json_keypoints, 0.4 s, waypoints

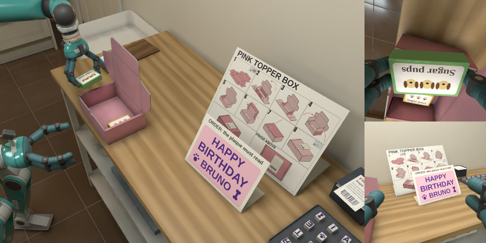R 573 -242 245, 91 41 0, 41 -91 -2, 100, tips 0 -59 146, 12 58 147, -12 58 147. L 471 181 130, 17 -12 -98, 57 82 0, 79, tips 0 52 146, 12 -45 147, -12 -45 147. Base. Camera 941 -819 912, -8 72 -69, 99 11 0
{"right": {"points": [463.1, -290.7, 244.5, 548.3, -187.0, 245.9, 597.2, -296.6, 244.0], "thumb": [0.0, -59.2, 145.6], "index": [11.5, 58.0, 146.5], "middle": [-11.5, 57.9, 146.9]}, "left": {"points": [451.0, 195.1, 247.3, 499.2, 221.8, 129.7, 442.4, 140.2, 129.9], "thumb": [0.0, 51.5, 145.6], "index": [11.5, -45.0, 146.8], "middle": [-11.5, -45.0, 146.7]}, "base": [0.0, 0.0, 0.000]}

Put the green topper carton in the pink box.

{"right": {"points": [463.0, -290.9, 244.4, 547.9, -186.7, 245.9, 597.2, -296.9, 244.0], "thumb": [0.0, -59.8, 145.5], "index": [11.5, 57.4, 146.3], "middle": [-11.5, 58.2, 146.9]}, "left": {"points": [539.9, 128.7, 235.2, 587.9, 138.8, 117.8, 525.2, 81.9, 117.8], "thumb": [0.0, 40.6, 145.4], "index": [11.5, -36.3, 146.4], "middle": [-11.5, -35.8, 146.5]}, "base": [0.0, -0.1, 0.000]}
